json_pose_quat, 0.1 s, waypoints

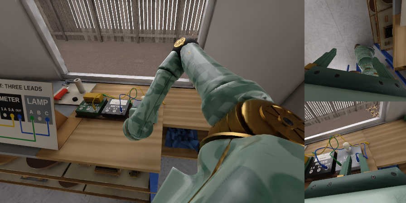R 413 -374 128, 46 -76 -46, -86 -52 -1, 23. L 489 310 334, -6 0 -100, 0 -100 0, 110. Base. Head -52 41. Camera 143 -67 520, 47 -59 -65, -79 -62 0
{"right": {"position": [0.413, -0.374, 0.128], "rotation": [0.250, 0.742, -0.423, 0.456], "gripper": 0.023}, "left": {"position": [0.489, 0.310, 0.334], "rotation": [0.000, -0.999, -0.001, 0.032], "gripper": 0.110}, "base": [0.000, 0.000, 0.000], "head": [-0.903, 0.713]}

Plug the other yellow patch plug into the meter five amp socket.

{"right": {"rotation": [0.250, 0.742, -0.423, 0.455]}, "left": {"position": [0.489, 0.310, 0.333], "rotation": [-0.002, -1.000, 0.000, 0.030]}, "base": [0.016, 0.015, -0.031], "head": [-0.899, 0.713]}
